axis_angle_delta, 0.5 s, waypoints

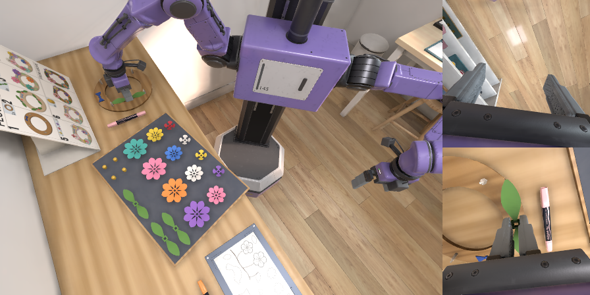R 199 -572 64, 0 0 -100, 80 60 1, 14. L 402 328 90, 0 0 -100, -11 99 0, 94. Base. Camera 721 -151 739, -48 -3 -88, -17 98 6

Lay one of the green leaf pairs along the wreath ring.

right position: -12.2 -6.1 -0.2; rotation: -0.01 0.00 -1.00 36.1; gripper: 1.3
left position: 0.0 0.0 0.0
base: 0.0 0.0 0.0
